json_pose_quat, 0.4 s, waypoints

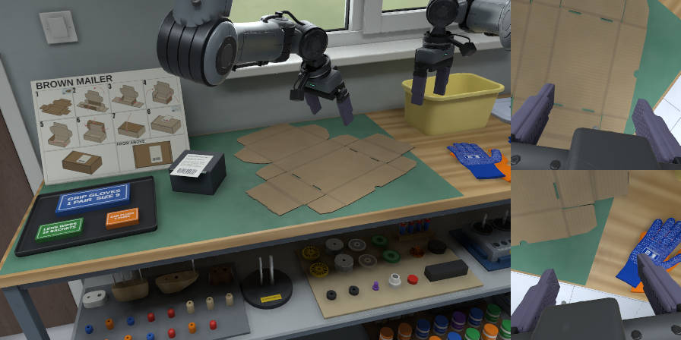R 337 -242 1006, 0 0 -100, 47 -88 0, 94. L 310 32 999, 20 -37 -91, -88 -47 0, 94. Base. Camera -580 365 1376, 86 -13 -49, -18 -98 -6
{"right": {"position": [0.337, -0.242, 1.006], "rotation": [0.001, -0.970, -0.243, 0.001], "gripper": 0.094}, "left": {"position": [0.310, 0.032, 0.999], "rotation": [0.108, 0.838, -0.502, 0.184], "gripper": 0.094}, "base": [0.000, 0.000, 0.000]}

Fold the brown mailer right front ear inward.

{"right": {"position": [0.340, -0.242, 1.006], "rotation": [0.002, -0.971, -0.241, 0.000]}, "left": {"position": [0.314, 0.032, 1.000], "rotation": [0.108, 0.838, -0.502, 0.185]}, "base": [0.048, -0.002, -0.031]}
